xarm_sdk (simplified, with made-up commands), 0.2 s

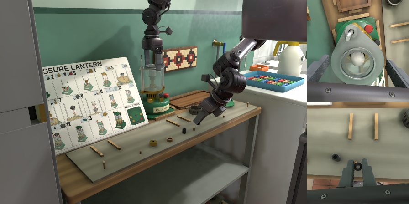R 304 44 56, 58 7 -81, 11 -99 0, 14. L 587 32 222, -1 -2 -100, -96 28 0, 108. Base. Camera -243 740 433, 72 -61 -33, -65 -76 0
right.set_servo_cartesian([303.5, 44.0, 55.8, -179.7, -35.6, 6.2])
right.set_gripper_position(108)
left.set_servo_cartesian([586.7, 32.3, 221.9, 179.9, -1.1, -106.0])
left.set_gripper_position(835)
base.move(0.0, 0.0, 0.0)

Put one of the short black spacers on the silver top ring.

right.set_servo_cartesian([336.5, 33.4, 94.1, -180.2, -35.9, 9.0])
right.set_gripper_position(84)
left.set_servo_cartesian([586.9, 31.9, 230.1, 179.9, -1.1, -106.0])
base.move(0.0, 0.1, 0.0)
